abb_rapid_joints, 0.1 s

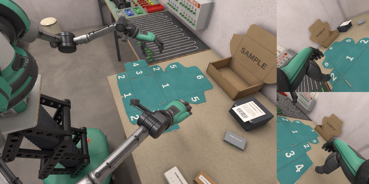R joints 41 59 -47 97 64 -35 6, 581 -245 130, 27 16 -95, 87 39 31, 69, tips 15 5 124, 21 89 126, 4 89 125, -12 90 122, -27 92 108. L joints 37 24 -24 89 34 -57 2, 638 147 155, 28 -13 -95, -89 34 -31, 70, tips 15 -5 124, 21 -89 126, 4 -89 125, -12 -90 122, -28 -92 108. Torso joints 341. Base. Camera 358 -539 693, 17 62 -76, 95 -30 -4
T_ROB_R: MoveAbsJ [41.3,59.2,-46.6,96.8,63.8,-34.7,5.8], vmax, fine, tool0;
T_ROB_R: g_MoveTo 69.5;
T_ROB_R: Set_thumb [14.9,4.5,124.3];
T_ROB_R: Set_index [21.0,89.2,125.6];
T_ROB_R: Set_middle [4.1,88.8,125.1];
T_ROB_R: Set_ring [-12.4,90.1,121.6];
T_ROB_R: Set_little [-27.2,91.7,108.1];
T_ROB_L: MoveAbsJ [37.3,23.7,-23.7,88.6,34.4,-56.8,2.1], vmax, fine, tool0;
T_ROB_L: g_MoveTo 69.5;
T_ROB_L: Set_thumb [15.1,-4.6,124.2];
T_ROB_L: Set_index [21.0,-89.2,125.8];
T_ROB_L: Set_middle [3.8,-89.1,125.3];
T_ROB_L: Set_ring [-12.4,-90.2,121.6];
T_ROB_L: Set_little [-27.8,-91.9,108.1];
Set_torso [341.3];
Set_base [0.0,0.0,0.0];

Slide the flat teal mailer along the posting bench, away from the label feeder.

T_ROB_R: MoveAbsJ [44.5,49.1,-49.3,85.6,68.1,-29.8,-7.1], vmax, fine, tool0;
T_ROB_R: g_MoveTo 69.6;
T_ROB_R: Set_thumb [14.5,4.4,124.0];
T_ROB_R: Set_index [21.0,89.4,125.6];
T_ROB_R: Set_middle [4.1,89.0,125.1];
T_ROB_R: Set_ring [-12.5,90.2,121.7];
T_ROB_L: MoveAbsJ [36.2,25.7,-22.9,80.6,45.1,-45.9,-11.2], vmax, fine, tool0;
T_ROB_L: Set_thumb [15.2,-4.4,125.0];
T_ROB_L: Set_index [20.9,-89.4,125.8];
T_ROB_L: Set_middle [4.1,-88.8,125.3];
T_ROB_L: Set_ring [-12.4,-90.4,121.6];
T_ROB_L: Set_little [-27.1,-91.8,108.1];
Set_base [-0.1,-0.2,0.0];
